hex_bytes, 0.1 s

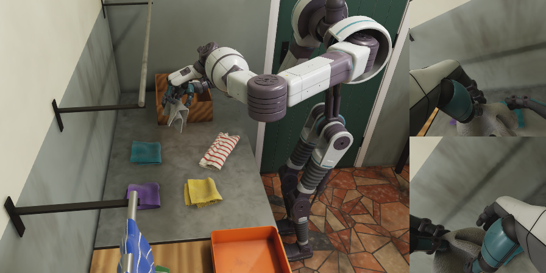R -139 840 1355, -31 24 -92, -94 8 34, 83, tips 21 5 153, 30 109 155, 6 109 154. L -136 774 1301, -26 96 13, 86 17 47, 0, tips 17 -45 153, 34 -60 154, 5 -65 155. Base. Camera 1913, 0 60 80, 100 1 0

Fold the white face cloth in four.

7FD7FF80E8008008005D28018178008007EA8008007DD800800800800800800800FFF800800800800800800800800800800800800
